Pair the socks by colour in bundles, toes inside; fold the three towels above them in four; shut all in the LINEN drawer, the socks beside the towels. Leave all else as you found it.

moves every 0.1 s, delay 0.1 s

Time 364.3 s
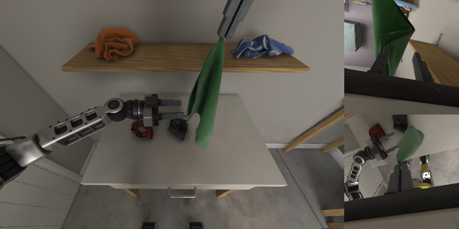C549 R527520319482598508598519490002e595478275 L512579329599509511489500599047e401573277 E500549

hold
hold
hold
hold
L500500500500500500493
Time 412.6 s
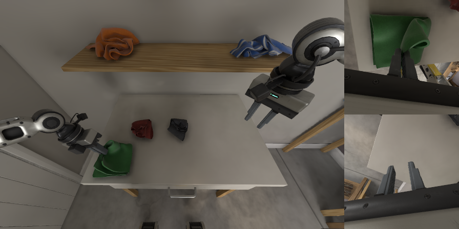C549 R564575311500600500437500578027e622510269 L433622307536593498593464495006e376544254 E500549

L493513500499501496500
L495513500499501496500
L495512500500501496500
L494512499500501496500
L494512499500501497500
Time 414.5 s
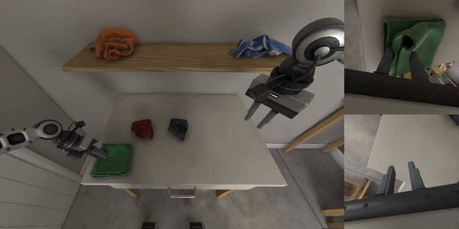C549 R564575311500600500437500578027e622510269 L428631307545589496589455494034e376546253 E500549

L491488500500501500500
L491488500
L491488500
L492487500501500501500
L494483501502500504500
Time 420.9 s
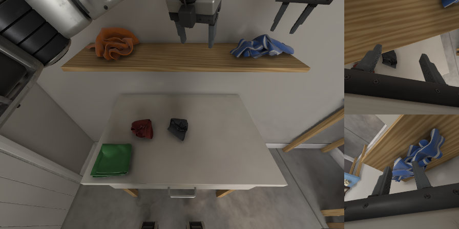C549 R589530368521592532416500555041e604496284 L521536356525589539588497452078e445516310 E500549

R500509502501517500500 L478506484492489503500
R500509502501517501500 L479506484492489503500
R500510502501517501500 L479506484492489503500e487498498
R499510503500517500500 L479505484492489502500e485494497
R499509503500517500500 L479505484493489502500e484491496
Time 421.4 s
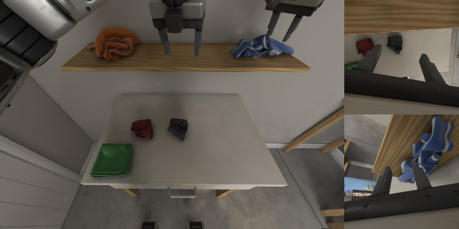C549 R589536369530592525439498579041e599496289 L509540347513595530596495472078e439517310 E500549

R499509502501517500500 L479505484493490503500e485489495
R500509502501517500500 L479505484492490503500e484489494
R500509502501516500500 L479505483492489502500e484489494
R499510502500516500500 L479505484492489502500e484489493
R499510502500517500500 L479505484492489503500e485489492
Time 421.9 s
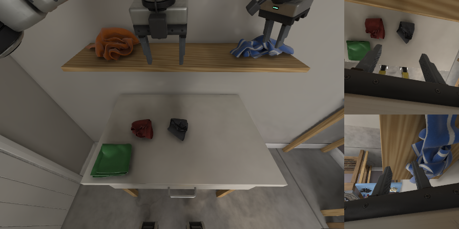C549 R589541370536592515468497595041e593498294 L497543338504598518600497494078e429511307 E500549

R499510502501516500500 L480505484492489503500e486490492
R499511503501510500500 L483506487492489501500e488496495
R500514504 L487507491493489499500
R500515504 L489508493492489498500
R500515504 L489508493492489498500
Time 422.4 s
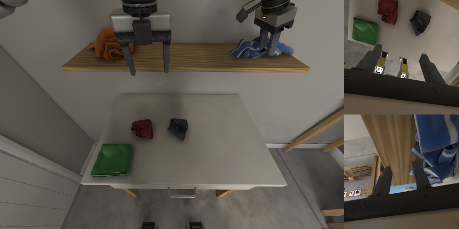C549 R589547372538592507490496599041e588501299 L487546331500600504599500515078e422508303 E500549

R500514504 L489507493493489499500
R500513504 L489507493493489499500
R500509505 L492506494495492499500
R499503508 L495504495497495499500
R499500509 L496503496497496499500
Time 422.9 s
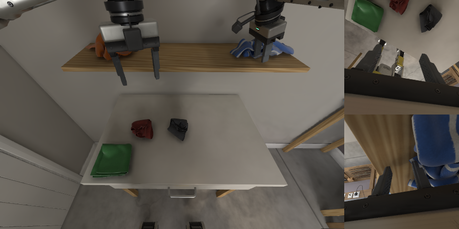C549 R589554374539592507489497599041e587505301 L481550327503600492594500534078e416512302 E500549

R500500508 L496504497498496499500
R500500509 L497504497498497499500
R499500509 L497503496498497499500
L498502498
hold
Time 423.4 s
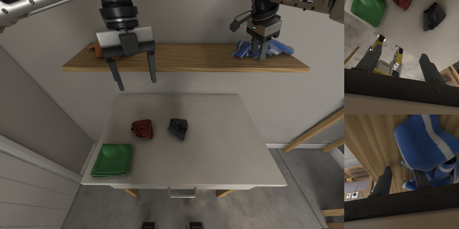C549 R588555379538592507489497599041e580508304 L479552325505599487591500541078e413514301 E500549

R501500500
hold
hold
hold
R501501500
R501502500
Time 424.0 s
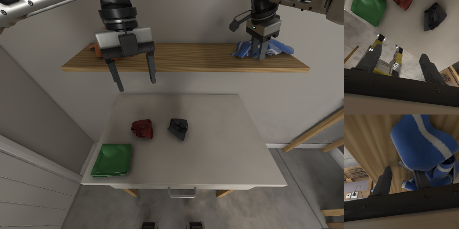C549 R588554379539592508489496599041e580508304 L479552325506599487591500541078e413514301 E500549

R500503500
R500503500
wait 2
L500500500
hold
R501502500499500500500
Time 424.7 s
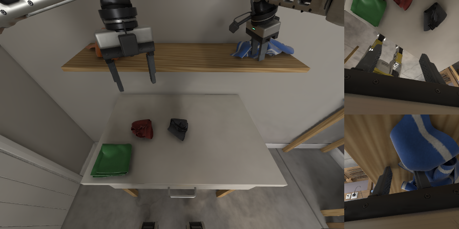C549 R589555380539592508489496599041e581508305 L479552325506599487591500541078e413514301 E500549

hold
hold
R500502500500500500492
hold
R501502500499500500492
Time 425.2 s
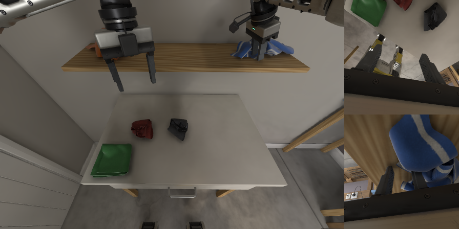C549 R589555380539592508489496599033e580508305 L479552325506599487591500541078e413514301 E500549

hold
R500502500499500500492
hold
R500502500500500500492
hold
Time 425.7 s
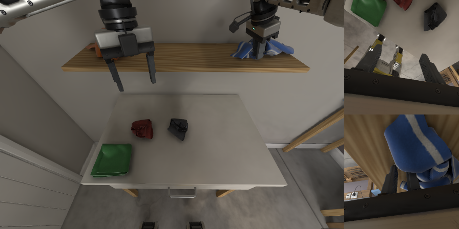C549 R589555380539592507489497599009e580509305 L479552325506599487591500541078e413514301 E500549

R500502500500500500496
hold
R500502500499500500497
hold
R500503500
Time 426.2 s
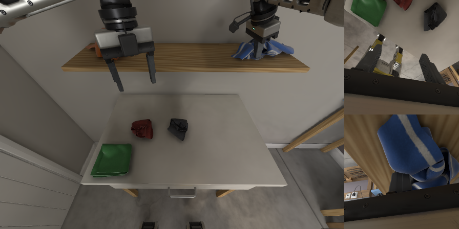C549 R589555380539592507489497599000e580509305 L479552325506599487591500541078e413514301 E500549

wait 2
R500503501
hold
R500503501
R500504502
hold
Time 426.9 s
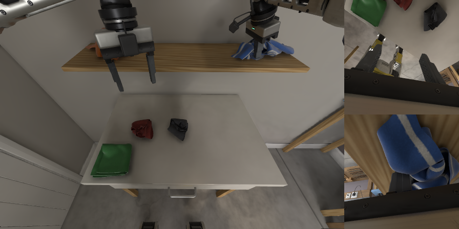C549 R589555380539592507489497599000e580509305 L479552325506599487591500541078e413514301 E500549

R500504502
hold
R500504502
hold
hold
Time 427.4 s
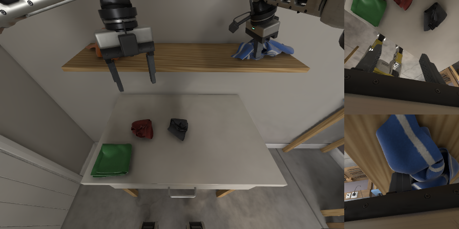C549 R589555380539592507489497599000e579509306 L479552325506599487591500541078e413514301 E500549

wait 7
R500501495500500501500
R499498489
R499495486500500502500
R499492485
R498489487500500502500
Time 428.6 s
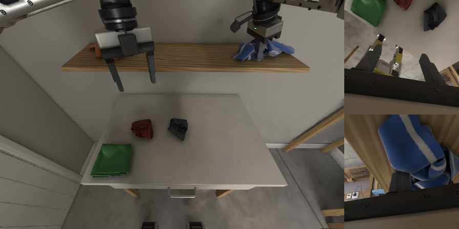C549 R588554376537592507489497599000e585506302 L479552325506599487591500541078e413514301 E500549

R498487488501500503500
R498487489501500504500
R498487489501499504500
R497487489501499503500
R497487489501500503500
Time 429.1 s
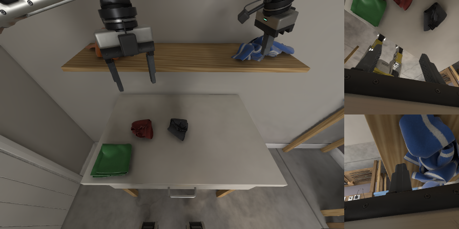C549 R587548369532594509488494599000e592501296 L479552325506599487591500541078e413514301 E500549

R498487489501500504500e509490489
R498486489501499504500
R498486488501499503500
R498488489501500503500
R499493494501500502500
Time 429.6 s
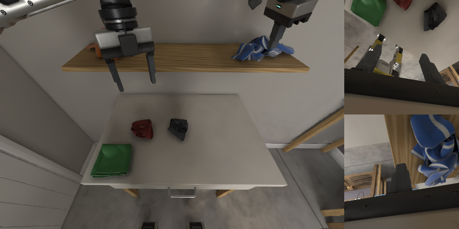C549 R586540363526596512488491599000e598497290 L479552325506599487591500541078e413514301 E500549

hold
R500500500
hold
R500501501500500500510
R503507508499500500500
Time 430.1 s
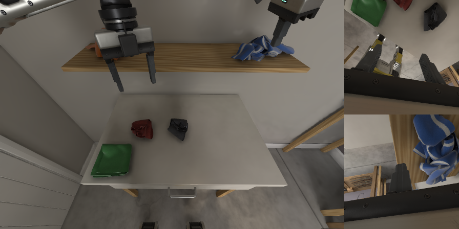C549 R586538361524596513488490599000e599496288 L479552325506599487591500541078e413514301 E500549

R505514516498499500500
R506518519497499500500
R506518519498499499500
R506517519498499499500
R506516517
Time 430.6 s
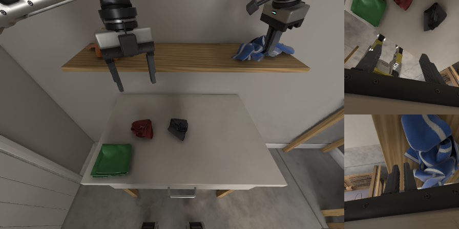C549 R589546370525596509486494599010e594501295 L479552325506599487591500541078e413514301 E500549

R504514512499499500500
R502512506
R500510504
R500510503
R500508502
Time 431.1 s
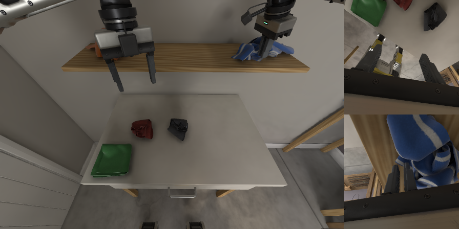C549 R590553375525597508485496599010e589506300 L479552325506599487591500541078e413514301 E500549

R500504501
R500502501
R500503501
R500503501
R500503501
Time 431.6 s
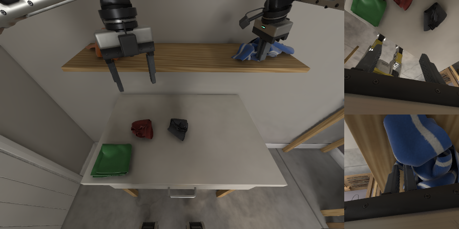C549 R590556376525597508485495599010e589507301 L479552325506599487591500541078e413514301 E500549

R500502500500500500497
R500502500
R500502500500500500505
R500502500
hold
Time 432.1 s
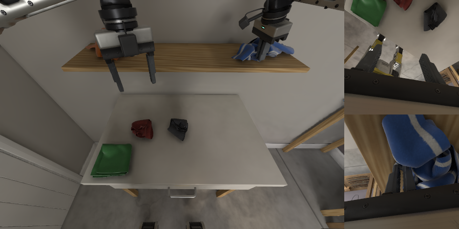C549 R590556376525597509486495599008e589507301 L479552325506599487591500541078e413514301 E500549

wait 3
R501502500500500500540
R501502500500501500540
R500502500499501500528
R500502500
hold
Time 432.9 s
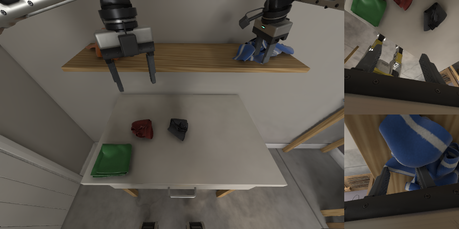C549 R590556376525597508486495599050e589507301 L479552325506599487591500541078e413514301 E500549

hold
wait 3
R500502497500499499490
R501502495
hold
hold
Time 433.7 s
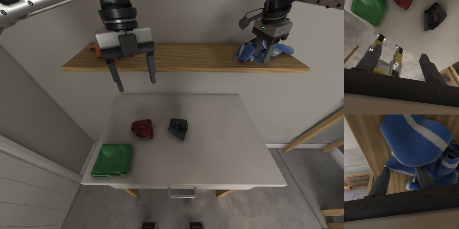C549 R590556375526596508485495599050e590507300 L479552325506599487591500541078e413514301 E500549

hold
R500502500501500500497
hold
hold
hold
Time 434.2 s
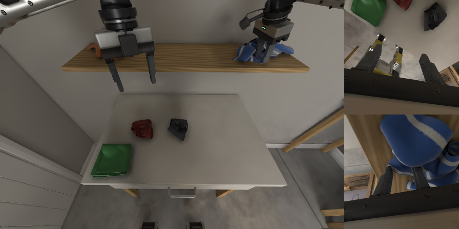C549 R590556375526596509486495599037e591507300 L479552325506599487591500541078e413514301 E500549

R500504501497501500500
R500505501494501500500
R500505501496501500503
hold
R501504500499500500497
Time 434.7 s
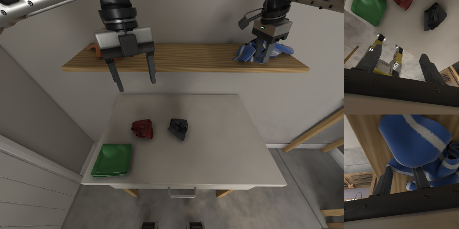C549 R590556375526597504487499599040e587508302 L479552325506599487591500541078e413514301 E500549

hold
hold
hold
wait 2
R500504500499500500492
hold
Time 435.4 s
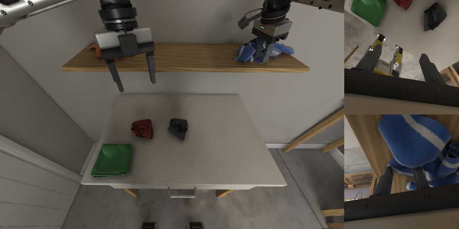C549 R590556375526597504487499599037e587508302 L479552325506599487591500541078e413514301 E500549

R500504500499500500492
hold
R501504501499500500492
hold
R500505500499500500494
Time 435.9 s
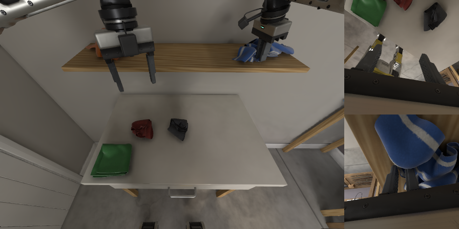C549 R590556375526597504487500599014e586508302 L479552325506599487591500541078e413514301 E500549

R500505501
R500505501499500500497
hold
R500505501499500500497
hold
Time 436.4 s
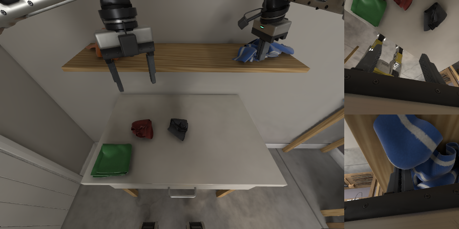C549 R590556376526597503487500599002e586508303 L479552325506599487591500541078e413514301 E500549

hold
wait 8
R500496495501499501500
R499488490502498502500
R500481487503499502500
R499479486503500503500
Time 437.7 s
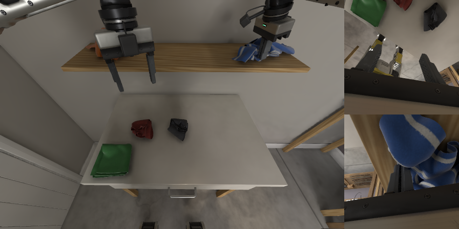C549 R590554373525597505486498599002e589506300 L479552325506599487591500541078e413514301 E500549

R496478488504500504500
R494477490504500506500
R493476490504500507500
R494475490504501507500
R494475490505501507500
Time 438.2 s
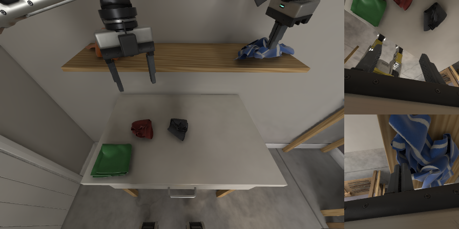C549 R587541367516598513486490598002e598500292 L479552325506599487591500541078e413514301 E500549

R493476490505501507500e509490486
R493476490504501507500e507490487
R493475490504501507500
R493475491504500507500
R495477491504500506500
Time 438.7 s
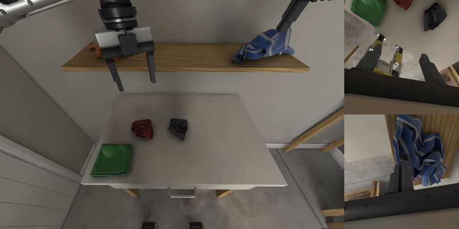C549 R584527361503598521490479597002e603495284 L479552325506599487591500541078e413514301 E500549

R496486494503501504500
R499496498
hold
hold
hold
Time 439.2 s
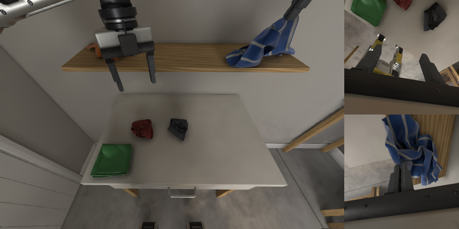C549 R582521359497597525492475596002e605494281 L479552325506599487591500541078e413514301 E500549

hold
hold
hold
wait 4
R496493496501500503500
R493486492502501506500
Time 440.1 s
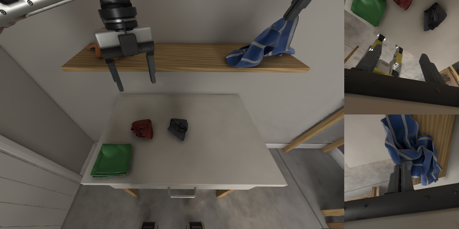C549 R582521359497597525492475596002e605494282 L479552325506599487591500541078e413514301 E500549

R492484490503502507500
R492485490503502507500
R492484491502502507500
R492484491502502507500
R493485491502501507500
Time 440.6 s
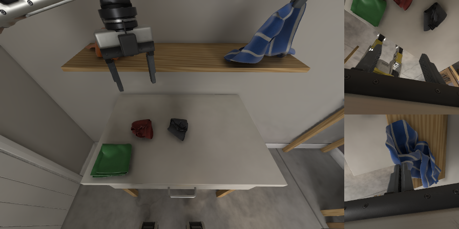C549 R578512354487595530498470595002e608493278 L479552325506599487591500541078e413514301 E500549

R493484490502501507500
R492484490502502507500
R492484491503502507500
R492484491503502507500
R492485490502501507500
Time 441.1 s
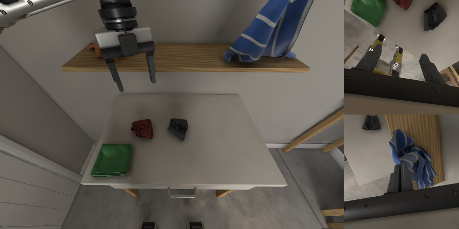C549 R574504349475590535506466594002e611493274 L479552325506599487591500541078e413514301 E500549

R493490487499500505500
R493495484497499504500e503498493
R493497483496499504500e503498493
R494497483495499504500
R494497482495499504500
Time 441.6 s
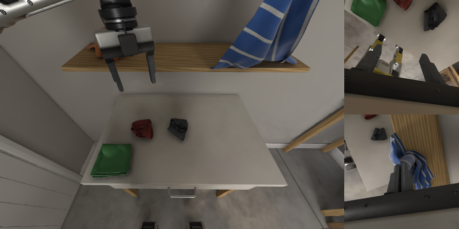C549 R570499341466588533509468594002e613492270 L479552325506599487591500541078e413514301 E500549

R493497482496499504500
R494497483496499504500
R494497483496499504500
R493497482496498504500
R493497482495498504500
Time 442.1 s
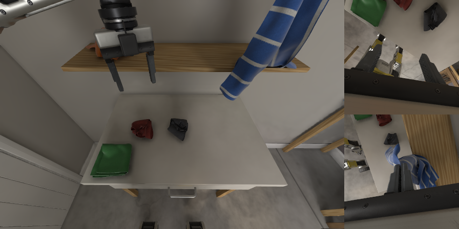C549 R566497331459588525509477597002e615493267 L479552325506599487591500541078e413514301 E500549

R494496483495499504500
R494496483496499504500
R493497482496499504500
R494497483496499503500
R496498490497499502500
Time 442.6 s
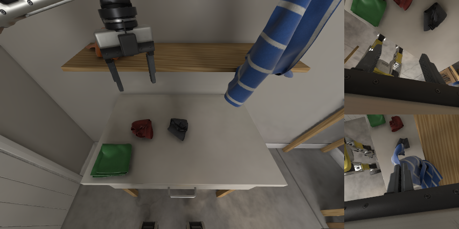C549 R562495321452586517508485599002e617494265 L479552325506599487591500541078e413514301 E500549

hold
hold
hold
hold
hold
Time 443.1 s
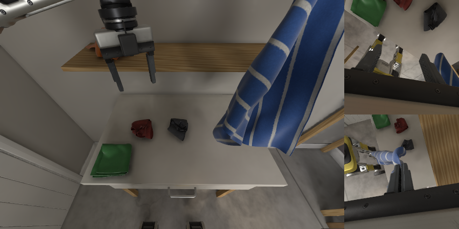C549 R561495319450586514508488599002e617495265 L479552325506599487591500541078e413514301 E500549

hold
hold
hold
hold
hold
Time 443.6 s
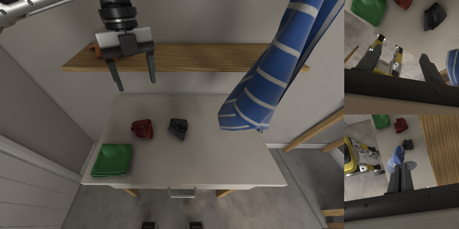C549 R561495319450586514508488599002e617495265 L479552325506599487591500541078e413514301 E500549

hold
hold
hold
hold
hold
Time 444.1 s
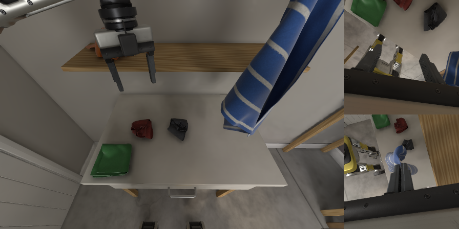C549 R561495319450586514508488599002e617495265 L479552325506599487591500541078e413514301 E500549

hold
hold
hold
hold
hold
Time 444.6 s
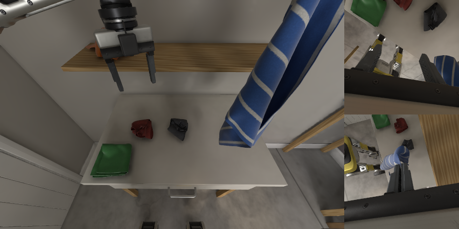C549 R561495319450586514508488599002e617495265 L479552325506599487591500541078e413514301 E500549

hold
hold
hold
hold
hold
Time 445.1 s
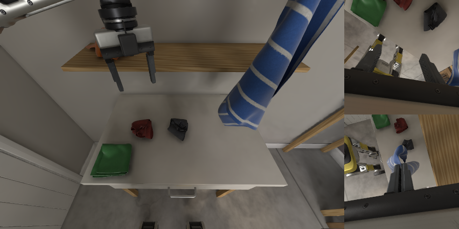C549 R561495319450586514508488599002e617495265 L479552325506599487591500541078e413514301 E500549

hold
hold
hold
hold
hold
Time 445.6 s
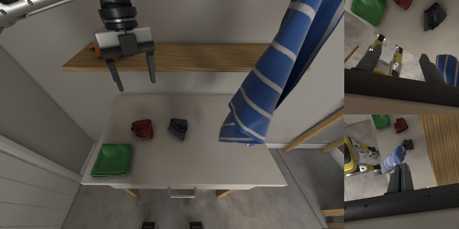C549 R561495319450586514508488599002e617495265 L479552325506599487591500541078e413514301 E500549

hold
hold
hold
hold
hold
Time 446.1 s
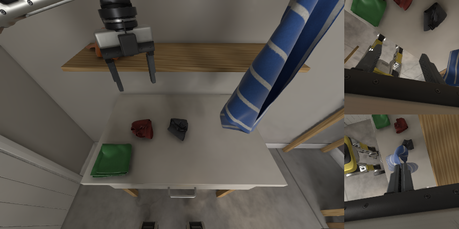C549 R561495319450586514508488599002e617495265 L479552325506599487591500541078e413514301 E500549

hold
hold
hold
hold
hold
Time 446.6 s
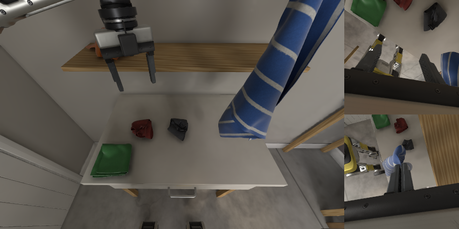C549 R561495319450586514508488599002e617495265 L479552325506599487591500541078e413514301 E500549

hold
hold
hold
hold
hold
